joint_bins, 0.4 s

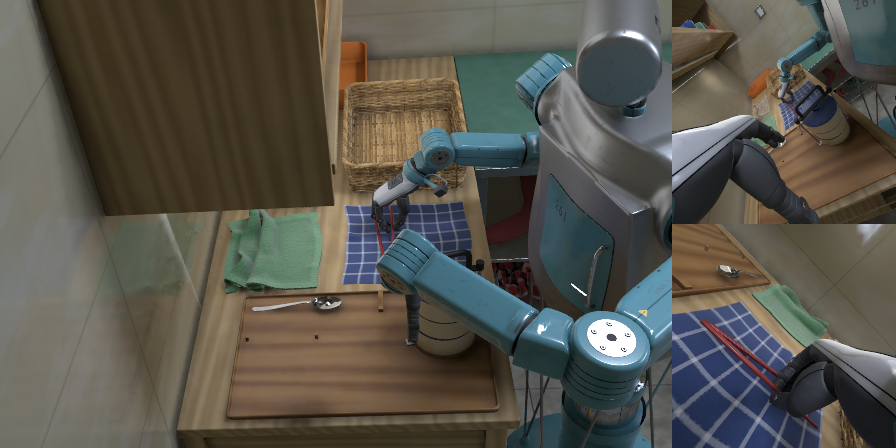R joints -28 20 32 125 29 -64 7, 295 -455 22, 0 0 -100, 95 -33 0, 3, tips 15 37 124, 21 55 125, 4 55 125. L joints 96 30 -84 91 114 -68 -42, 460 36 274, 0 0 -100, 17 98 0, 96, tips 15 12 123, 21 -104 125, 4 -106 125. Torso joints 336. Base. Camera 805 916 1221, -21 -75 -63, -94 32 -7

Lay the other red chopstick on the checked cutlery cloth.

128 127 126 125 127 132 127 1 128 128 128 128 128 128 128 128 128 128 128 128 128 128 128 128 255 128 128 128 128 128 128 128 128 128 128 128 128 128
